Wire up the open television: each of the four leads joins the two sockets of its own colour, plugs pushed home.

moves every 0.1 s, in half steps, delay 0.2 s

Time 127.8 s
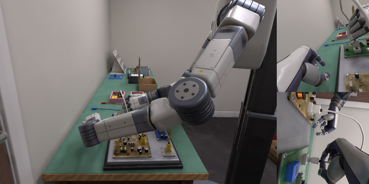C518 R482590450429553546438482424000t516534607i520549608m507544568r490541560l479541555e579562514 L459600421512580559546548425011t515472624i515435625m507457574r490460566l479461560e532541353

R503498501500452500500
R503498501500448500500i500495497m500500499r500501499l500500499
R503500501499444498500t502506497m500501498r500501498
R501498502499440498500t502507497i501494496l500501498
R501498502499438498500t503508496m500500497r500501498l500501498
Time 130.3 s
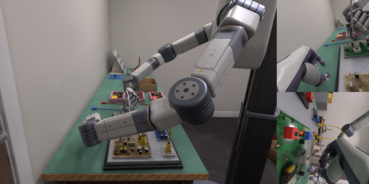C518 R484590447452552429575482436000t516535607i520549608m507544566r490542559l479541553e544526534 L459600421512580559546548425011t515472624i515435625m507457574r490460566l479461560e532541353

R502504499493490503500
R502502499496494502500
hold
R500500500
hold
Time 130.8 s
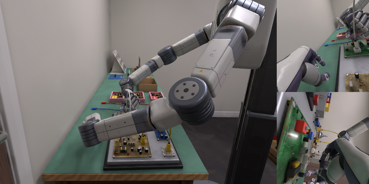C518 R485591446458545421582481446000t516535607i520549608m507544567r490542559l479541553e544529527 L459600421512580559546548425011t515472624i515435625m507457574r490460566l479461560e532541353

hold
R500500500498492501500
R498500501498486501500
R497500499498484501500
R497502499497488499500
R500502500e503512475
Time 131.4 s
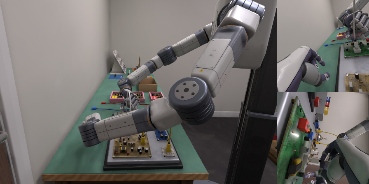C518 R485591446463544418585481452000t516535607i520549608m507544567r490542559l479541553e543529524 L459600421512580559546548425011t515472624i515435625m507457574r490460566l479461560e532541353

Re505512491
R501504502
R500506500
R499506498
R500506500
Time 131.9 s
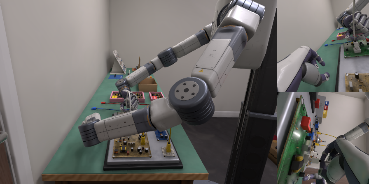C518 R485591446467543416587480455000t516535607i520549608m507544567r490542559l479541553e542531518 L459600421512580559546548425011t515472624i515435625m507457574r490460566l479461560e532541353

R500508500i500495497
R501510502t502506497m500500499r499500499
Rt502507497i501494496m500500498l500501499
Rm500500497r500501498l500501498
Rt503508496i501493495r500501498
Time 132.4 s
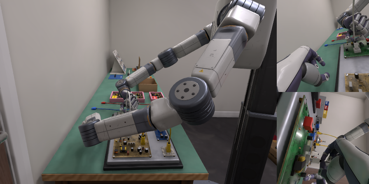C518 R485592446467543416587480455000t515535607i519549608m507544567r490542559l479541553e542531516 L459600421512580559545548425011t515472624i515435625m507457574r490460566l479461560e532541353

Ri499492495m500500498r500501498
Rl500500499
Rt503506498i500493496
Rt503505498i501494496m500500501r500500501l500500501
Rm499500502r500499502l501499502
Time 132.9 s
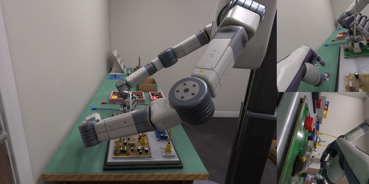C518 R485592446467543416587480455000t515536606i520550608m507545563r490543556l478542551e543531516 L459600421512580559546548425011t515472624i515435625m507457574r490460566l479461560e532541353

R498508501t503506498
R497512503i498493495m500500501
R496516506t503507497r500500499l500500499
R497518508
R496518506t504507497i500492495m500500498r500501498l500501499
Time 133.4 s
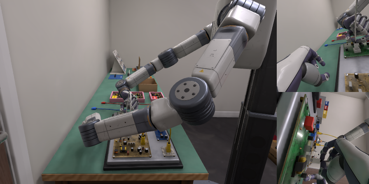C518 R485592446467543416587480455000t515536606i522550608m506545565r490542558l479541553e542531514 L460600421512580559545548425011t515472624i515435625m507457574r490460566l479461560e532541353

R498522505
R498522505
R501522502e503506445
Re502504454
Rl500500499
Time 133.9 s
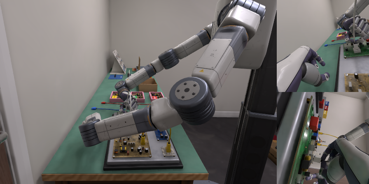C518 R484594446467543416587480456000t514536606i519551608m507545563r490543556l478542552e542532507 L460600421512580559545548425011t515472624i515435625m507457574r490460566l479461560e532541353

R500516504
hold
hold
hold
R503518503e503506529
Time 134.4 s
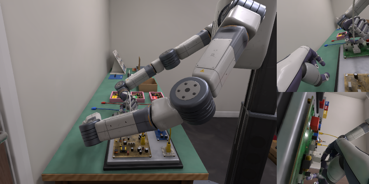C518 R484594446467543416587480456000t514537605i519551608m507544563r490543556l478542551e542532502 L460600421512580559545548425011t515472624i515435625m507457574r490460566l479461560e532541353

R508516503e505508559
Re508510544
R504518505
R502520504
hold
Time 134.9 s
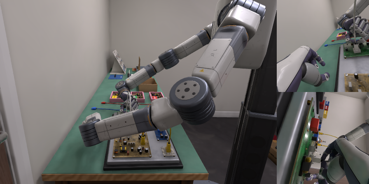C518 R485594446467543416587480455000t514537605i519551608m507544563r490543556l478542551e543532509 L460600421512580559545548425011t515472624i515435625m507457574r490460566l479461560e532541353

R502522504
Re506506498
hold
hold
hold
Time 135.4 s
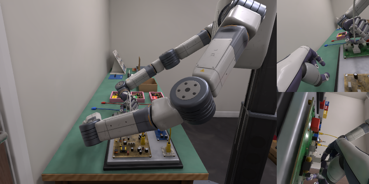C518 R485594446467542416587480456000t514537605i519551608m507544563r490543556l478542551e542532505 L460600421512580559545548425011t515472624i515435625m507457574r490460566l479461560e532541353

R503514503m500501500
R505506502t504503499i501496497m500500502r500499502l501499501
R507498501t504496502i499506499m500500504r500498506l501498505
R507492501t504492502i499514500m500499509l501497506 L496500502
R509490505t503492502i498514501r500499507l500499506 L500486504
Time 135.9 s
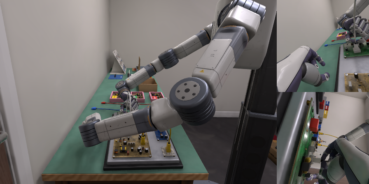C518 R485594446467543416587480455000t514536606i519551607m507545564r490542557l478541551e543532511 L459600421512580559546548425011t515472624i515435625m507457574r490460566l479461560e532541353

R509486511500502500500t502494501l500500504 L500472506499500503500
R512482523500506500500t500498499m500500503r500499503 L499462513496500506500
R512476534498510501500t500500499 L497456519493502509500
R516472545497518499500t500501499r500500501 L496450528492502512500
R521470550496528500500e554502614 L494448533490502513500
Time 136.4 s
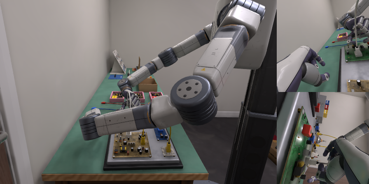C518 R487591449465544417586480453013t518527607i517566608m507544573r490540566l478539559e544531523 L459595423511581558544548424011t515472624i515435625m507457574r490460566l479461560e532539351

R524474553495540498500 L492448538489502515500
R527478554492550497500 L490446543488502518500
R523482551490560496500 L492450549488502518500
R522486549487568495500 L490450554487502521500e474468495
R522488547487572495500 L489454557484504524500
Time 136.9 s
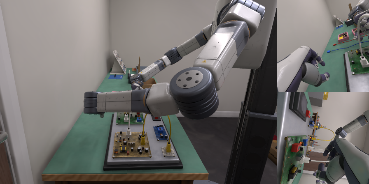C518 R491585462442542430567477430012t518528607i517566608m507544574r490540566l478539559e558531550 L457583432501587550537546419011t515472624i515435625m507457574r490460566l479461560e530533347

R519490546488574496500 L488456559484504524500
R518490544488574496500 L487462564482504525500
R516492545488574496500 L488468566483502527500
R514490544490574496500 L487474568481502527500
R515492546489574494500 L488480570481504527500
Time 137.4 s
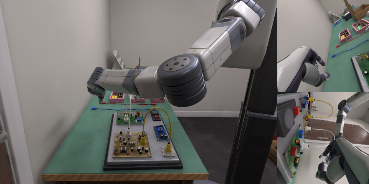C518 R494582474414539467520467408012t518528607i517566608m507544574r490540566l478539559e588543563 L454573444487591539527542413011t515472624i515435625m507457574r490460566l479461560e523526348

R514494544491564489500 L486486571481504527500
R514500544492554482500 L486492571479504528500
R512502540496536474500 L484500571479502528500
R515510535497520462500 L484508571480504530500
R515516531498500453500 L484516571481504527500
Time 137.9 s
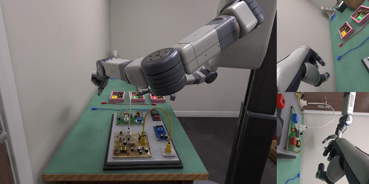C518 R499580488414549516462461416012t518528607i517566608m507544574r490540566l478539559e618561544 L450568462464590524515531406011t515472624i515435625m507457574r490460566l479461560e513523358

R516522528498484442500 L483518570481504527500
R518526527496474439500 L484524567482502525500
R518528527497470436500 L487528562484502524500
R519528525496470439500e400390572 L489532557485502521500
R514526524497472441500e412410543 L491534551487502521500
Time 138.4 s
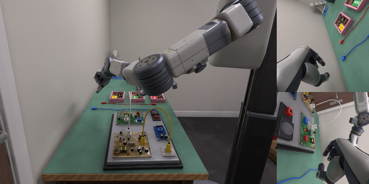C518 R504586495442581510455478413012t518528607i517566608m507544574r490540566l478539559e605547563 L445572479445583511507518402011t515472624i515435625m507457574r490460566l479461560e508529375

R514528524496472439500e427446513 L491540551487502521500
R513530525496470437500e431472490 L491544551489502520500
R515532520494468433500e428492471 L489550552488504518500
R515532520493468431500 L489552548489502515500
R514534518494468433500 L490554543490502513500
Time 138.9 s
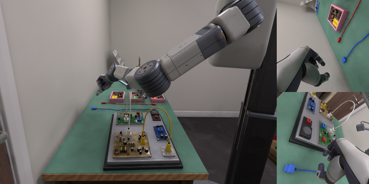C518 R510594501488599499471496404012t518528607i517566608m507544574r490540566l478539559e585529573 L442581492432573504503508400011t515472624i515435625m507457574r490460566l479461560e509535391

R514536518494470440500 L490554539492502512500
R514534514496474450500 L492552534495502509500
R511530511499480461500 L496550528496500506500
R508526508499488472500 L496544521
R504520505500494485500 L497540514
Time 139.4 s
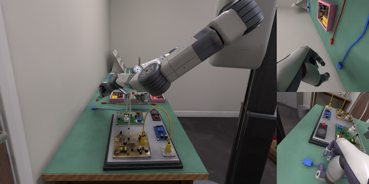C518 R515602504534594497493500400012t518528607i517566608m507544574r490540566l478539559e567531560 L440593501425567500500501400011t515472624i515435625m507457574r490460566l479461560e513540407

R503512503501496493500 L499530507
R501506502501498497500
L500504500
hold
hold
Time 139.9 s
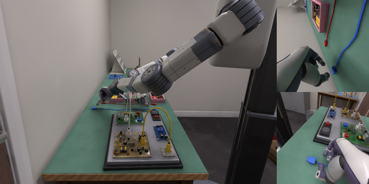C518 R516606506547588499499500400012t518528607i517566608m507544574r490540566l478539559e561533553 L439601504425566499501500400011t515472624i515435625m507457574r490460566l479461560e516541415

R511512500t500503500i500497500 L494512500
R520522501t500502499i501497499r500500499 L489524500501500502500t500496499i500505499m500500499r500500499l500500499
R522530500502500499500t500502500i500498500r499500500 L488532498t501500500i500501500m499500500r499500500l500499500
R515530500t500501499i500498499r500500499 L491532499t500496499i500504499r500500499
R506526500t500499500i500500501r500500501 L496526500500498500500t500502500i500499500m500500501r500500501l500500501
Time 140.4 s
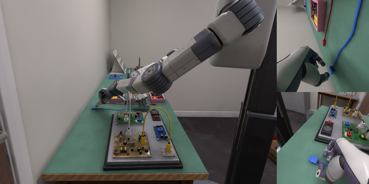C518 R518608506547588499499500400009t518530606i518564608m507544574r490540566l478539559e562534553 L438603504424566500501500400010t515471624i515436625m507457574r490460566l479461559e516541417

R504522498t500501499i500498499r500500499 L498522501t500497499i500503499m500499500r500500499l501500500
R500516500t500500501i500501500r500500501 L500516500t500494499i501506499m500500497r500500497l501500498
R500510500 L500510500t501490498i502510498
Ri500501501 L500504500m500500497r500500497l501500497
R500504500 Lt500506502i499494502m500500502r500500502l500500502
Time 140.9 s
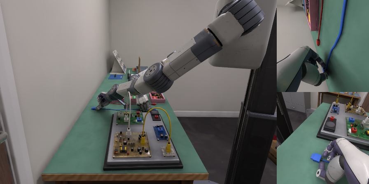C518 R520614506547588500499500400008t518531606i518563607m507544574r490540566l478539559e563536551 L437609504424565499502500400001t515466623i516442624m506457572r490460564l479461558e519542422

Rr500500499 Lt499507502i498492502r500500502l500500502
Lt499507502i498491502
Ri499501501 Li498493501m500500501r500500501
Rt499505500i500496500 Lt500494500i500504500m500500501
Li501506500
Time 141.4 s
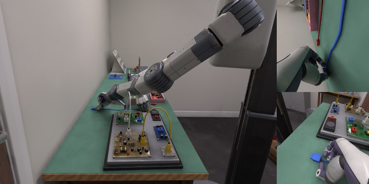C518 R520614505547588500499500400008t518531606i518563607m507544574r490540566l478539559e563536551 L437610504424565499502500400008t514470625i515437626m506457574r490460565l479461559e519542423

Ri500495500 Lt501493500i501507500
Ri500496500 Lt500494499i501508499
Ri500496500 Lt500495500i501509499
Rt499498500i500496500 Lt500495500i501509499
Rt499497500i500496500 Lt500496500
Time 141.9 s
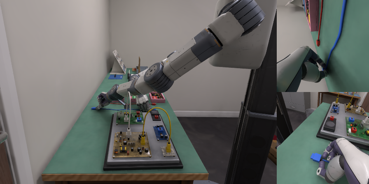C518 R520614506547588500499500400001t518535606i518558607m507544574r490540566l478539559e563536551 L437609504424565499501500400000t515462624i516441626m506457574r490460566l479461559e519542423

Ri500496500 Lt500496499i501508498
Ri500496500 L497504499t501490497i502512496m500500498r500500499l500500499
Rt500501500i500499500 Li502513496m500500497r500500497l500500497
Rt500504499i501498499m500500498r500500498l500500499 Lt501489497m500500497
Rt500507498i501496497m500500497r500500497l501500497 Lt501488496i502514495m500500497r500500497
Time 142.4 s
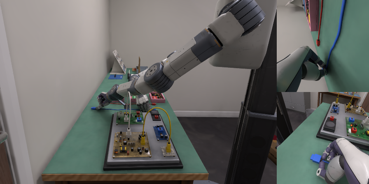C518 R520614505547588500499500400000t518533606i519553607m507544574r490540566l478539559e563536551 L437609504424565499501501400000t515460625i516444627m506457573r490460565l479461559e519542423

Rm500500497r500500497 Lt501487496i503515495m500500497r500500497l501500498
Rt500506498i500495498m500500497r500500497l501501497 Lt501486495i503517494m500500497l501499498
Rm500500497r500500497 Lm500500497r500500497l501499498
Ri501495498m500500497r500500497l500500498 Lm500500497l500500498
Rt500506498m500500497r500500497l500500498 Lm500500497r500499497l500500498
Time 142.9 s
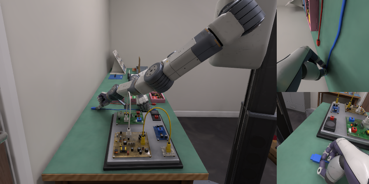C518 R520614506547588500499501400000t518536605i519552607m507544570r490540562l479540555e563536551 L437609504424565499502500400000t515460625i516444627m506456568r490460561l479460555e519542423

Rm500500497l500500498
Rm500500497r500501498l500501498 Lm500499497l500499498
hold
Ri501495497m500501497r500501498l500501499 Lr499499499
hold
hold
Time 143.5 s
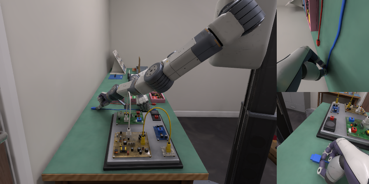C518 R520614506547588500499501400000t518536606i519552607m507544565r490540558l479540552e563536551 L437609504424565499501500400000t515460625i516444627m506456564r491459557l479459552e519542423

Rr499501499l500501499 Lr500498499l500499500
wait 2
R502498499r500502500 L497498499
R502490499 L497492499
R500480500499500503500 L497480499499500498500
R501470502500500504500t500503499i500497499e506482526 L498468501500500496500t501489497i502514496
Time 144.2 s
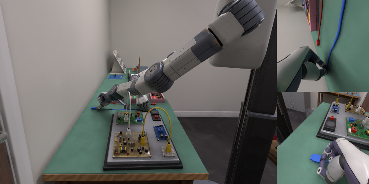C518 R520614506547588500499501400000t518536606i519552607m507545563r490542556l478542551e563536551 L437609504424565499502500400000t515460625i516444627m506455563r490457556l478458551e519542423

R502452499499500509500m500500502r500499501l501499501 L499450498501500491500t501492498i502511497m500500501r500501501
R503434497499500513500m500499503r500499502l501499502 L504434498501500487500m500500502r500501502l501501501
R501418493499500518500r500499502l501499502 L507416491501500480500t501491497i502511497l501501502
R500410489498500522500m500500502r500499502 L515408483501500476500t500489496i501512496e450448436
R499402481498498527500 L523398473501500471500e452442431
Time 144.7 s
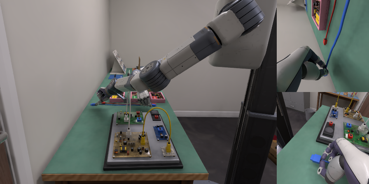C518 R520605505542591500499500400000t518536606i519552608m507545564r490542557l478541552e566532558 L437600503428569499502500400000t515460625i517445627m506455564r490458557l478458552e513538416

R500398474500498530500 L531396465502500469500i502512496e458444431
R502396469499498533500 L535392459503500464500m500500501r500500501
R505400465497500536500 L537396452502498462500t501488496i502514495
R508408462498498538500l500500501e522464532 L539402447501498461500t501487496i502515495r499500500
R510416461497498540500e520466528 L540410440502500458500t501486495i503516494m500500499r500500499l500500499
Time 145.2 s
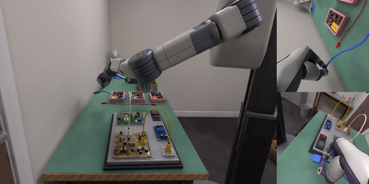C518 R519581500519598500500500400000t518536606i519552608m507544566r490542559l479541553e573523570 L443577497446584500502501400000t515460625i516444627m506455565r490458558l479459553e503525399

R513430462498498542500 L540422434503500455500t501485495i503517494m500500498r500499498
R513444462498498542500 L542434429502498454500r500499498l500499498
R513464464499498544500 L546454429502498454500m500500498
R510484466499498544500 L550472427501498454500r500500499
R505496465497498545500 L557484422502498454500
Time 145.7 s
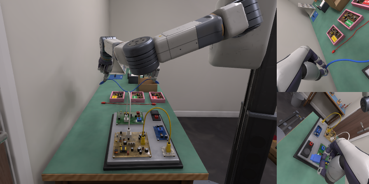C518 R520562491484599499502499400000t518536606i519552608m507544566r490542559l478541554e578516576 L455557482478597501503501400000t515460625i516444627m506455564r490457557l478459552e500516384

R498500464497498545500 L563490422502498454500t501490497i502513496
R488502462497498545500 L573494420502498454500m500500502r500500501l501501501
R481504458498498542500 L582496421501500454500m500500503r500501502l501501502e531502429
R471506456498498542500 L593498421501500456500r500501502e537498422
R466506454499498539500 L598500423502498458500m500500502r500501502
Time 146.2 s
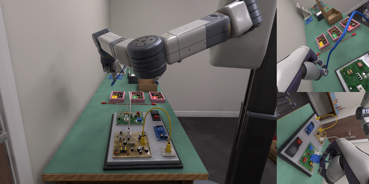C518 R519559482449586497504499400000t518536606i519552608m507544566r490542559l478541554e584521577 L471553463515599502505501400000t515460625i516445627m506455563r490457556l478458551e504516369

R460504450498498538500 L601502426501498461500l500500501
R457506448499500535500 L600506428502498462500
R458516446499500533500 L596518434501500467500
R462528444500500530500t501504498i501496498 L591534437500500470500
R467540442499498524500t501505498m500500499r500501499l500500499 L582552442500500474500
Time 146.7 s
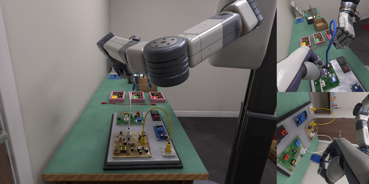C518 R510560471425566495506499400000t518536606i519552608m507544566r490542559l478541554e582533568 L496552445546589503506501400000t515460625i516445627m506455566r490459559l479459554e515515350

R472550442499498520500t500504498 L573566446502498478500
R478558446500500515500t500505498r500501498 L561576453500498485500
R483564449499500513500t500504498r500500499 L552584459500500489500t501492497i502510497e533504475
R488566455i500497498 L541586468
R491562463i500496498 L531582474501500497500
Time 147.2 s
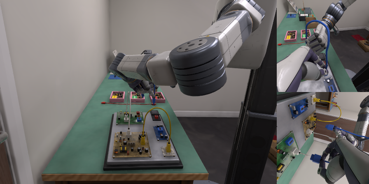C518 R501569457413550494506500400000t518536606i519552608m507544565r490542558l478541553e582547554 L516565431563577505507500400000t515460625i516445627m506455567r490459559l478459554e528516337

R494556470i500497498m499500501r500500501 L519574483
R499550477l501500501 L511566491
R501538487 L503548497
R501526493r500499501 L500532500
L498516501
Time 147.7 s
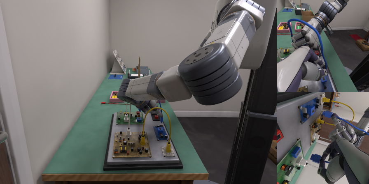C518 R499583448412547494506500400000t518536606i519552608m506544566r490542559l478541553e584556543 L523584425566575505507501400000t515461625i517445627m506455567r490459559l478459554e533520335

R500504500
hold
hold
hold
hold
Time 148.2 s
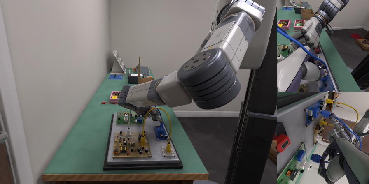C518 R499587447412547494507500400000t518536606i519552608m506544566r490541560l479541554e585557541 L523588425565576505507501400000t515461625i517445627m506455567r490459559l478459554e533522336

hold
R500502500500502500500
R499508503500508500500 L498500501499500503500
R498514505500516500500 L497502499500500506500
R498516505500520500500 L497504499501500508500
R498518505500520500500 L497504499503500507500
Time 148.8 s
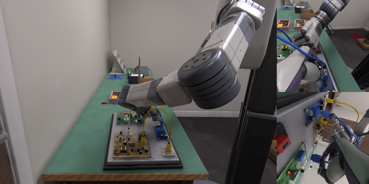C518 R499587447412547496505500400000t518536606i519552608m506544566r490541560l479541554e586558540 L523588425565576505507500400000t515461625i517445627m506455567r490459559l478459554e533522336

R500516504500514500500
R500512504 L498502501
R499506503501504502500
hold
hold
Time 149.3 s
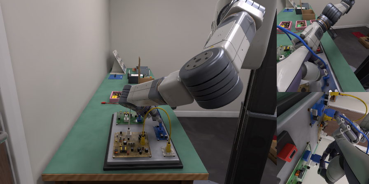C518 R499591449412547507492500400000t518536606i519552608m506544566r490541560l479541554e594564532 L522589425561579506507502400000t515461625i517445627m506455567r490459559l478459554e533522336

hold
hold
hold
hold
hold
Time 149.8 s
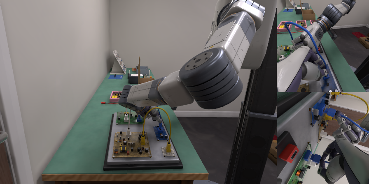C518 R498591449412546508491500400000t518536606i519552608m506544566r490541560l479541554e595564531 L522589425561579506507502400000t515461625i517445627m506455567r490459559l478459554e533522336

R500502500 L498502501
R500506500 L498504501
R500508500 L498508501
R500508500 L500510500
R501510502 L502512499
R502514504 L502514499
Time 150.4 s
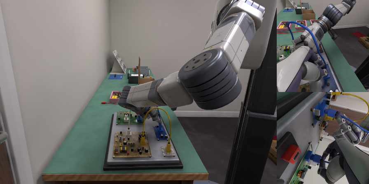C518 R498592449412546508491500400000t517536606i519552608m506544566r490541560l479541554e596564531 L522590425561579506507502400000t515461625i517445627m506455567r490459559l478459554e533522336

R500516506501500497500i501496498 L501516497t500490497i501510497
R499520509501500497500t501505498i501495498r500501499l500500499 L503520497t500489497i501511496
R501524513m500500499r499501498 L504522494t500488497i501513496m500500499r500499499l500500499
R501528513t501506497i501494497m500500498l500501498 L504524494t500486496i502514496m500500498r500499498l500500498
R502532514t501506497i501493497m500500497r500501498 L502524495t501486495i503515495m500500497l500499498
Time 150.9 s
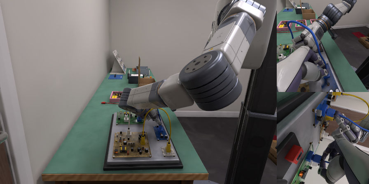C518 R498593449411546507492499400000t517536606i519553608m506544566r490542559l479541553e596564531 L522592425561579506507502400000t516461625i516445627m506455567r490459559l478459554e533523337

R500534515t501507497r500501498 L500528494t501484494i503516494r499499498
L501526493
R501534513m500501499l500500499 Ll500500499
Lm500499499r500500499
hold
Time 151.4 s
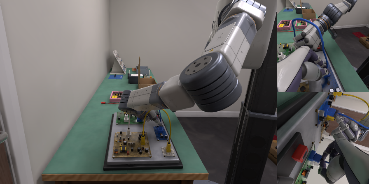C518 R499594450411546507492498400000t517537606i519554608m506544563r490543556l478542552e596564532 L522593425561579507507503400000t519461625i518446626m506455564r490457557l478458552e533524337

Ri502491496
hold
hold
R499518507t501504497i501493496m500499501l500500501 L506512498t496488496i500515495m500501501r500500501l500500501
R497510503t500499499i499500498m500499505r500498504l501499503 L506502500t496497498i499506497m500501505r500502503l500500503
R498502501t500493500i499508499m500499508r500496506l501498507 L504496500t496508499i499494498m500502508r500501505l501502506
